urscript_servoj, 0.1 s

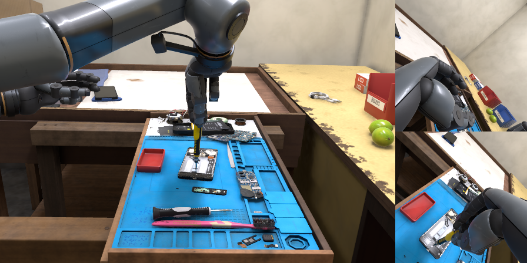R joints 68 35 -35 55 87 -80 -50, 724 -147 130, 3 0 -100, 29 96 1, 3, tips 17 35 123, 24 57 124, 6 54 125, -14 43 56. L joints 121 15 -127 114 -145 100 60, 549 23 159, 89 -45 -2, -45 -89 -5, 43, tips 17 -17 124, 26 -76 125, 6 -76 125, -13 -40 67. Torso joints 496. Camera 451 -746 353, 39 85 -36, 91 -40 3
servoj([1.1910, 0.6070, -0.6145, 0.9630, 1.5195, -1.3893, -0.8644]) # right
rq_move(246) # right
set_thumb([0.017, 0.035, 0.123]) # right
set_index([0.024, 0.057, 0.124]) # right
set_middle([0.006, 0.054, 0.125]) # right
set_ring([-0.014, 0.043, 0.056]) # right
servoj([2.1173, 0.2542, -2.2138, 1.9892, -2.5329, 1.7511, 1.0433]) # left
rq_move(141) # left
set_thumb([0.017, -0.017, 0.124]) # left
set_index([0.026, -0.076, 0.125]) # left
set_middle([0.006, -0.076, 0.125]) # left
set_ring([-0.013, -0.040, 0.067]) # left
set_torso([0.496])

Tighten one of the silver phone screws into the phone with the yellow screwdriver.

servoj([1.2836, 0.5364, -0.6129, 0.7565, 1.5720, -1.4854, -1.1009]) # right
rq_move(255) # right
set_thumb([0.018, 0.046, 0.120]) # right
set_index([0.024, 0.050, 0.122]) # right
set_middle([0.006, 0.049, 0.122]) # right
servoj([2.1181, 0.2533, -2.2129, 1.9894, -2.5325, 1.7520, 1.0425]) # left
set_ring([-0.013, -0.040, 0.066]) # left
